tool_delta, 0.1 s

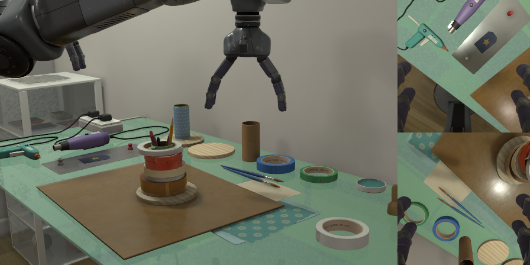R 106 235 1227, -3 100 0, -99 -3 17, 151, tips 22 -87 176, 22 87 176, -22 87 176, -22 -87 176. L -437 160 1505, 0 100 0, 98 0 -18, 151, tips 22 88 176, 22 -88 176, -22 -88 176, -22 88 176. Camera 457, -1 24 97, 100 3 0

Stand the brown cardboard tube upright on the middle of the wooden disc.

R487501498502500501500r500500500 L500500500
